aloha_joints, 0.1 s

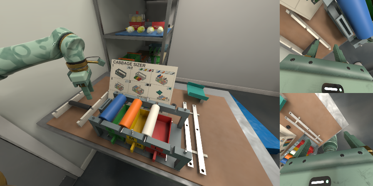R joints 151 58 -111 100 -112 135 -159, 453 -332 313, 0 0 -100, -50 -87 0, 110. L joints 125 71 -98 113 -121 124 -58, 445 356 184, 0 0 -100, -84 -54 1, 49. Torso joints 236. Base. Head 18 39. Camera 193 26 461, 74 24 -63, 31 -95 0
[2.181, 1.239, -1.707, 1.975, -2.106, 2.157, -1.007, 0.44, 2.632, 1.012, -1.938, 1.738, -1.957, 2.356, -2.780, 1.00, 0.236, 0.000, 0.000, 0.000, 0.315, 0.679]

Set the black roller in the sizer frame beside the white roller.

[2.152, 1.319, -1.765, 1.924, -2.147, 2.095, -1.295, 0.44, 2.632, 1.011, -1.939, 1.738, -1.958, 2.356, -2.781, 1.00, 0.236, 0.000, 0.000, 0.000, 0.315, 0.679]
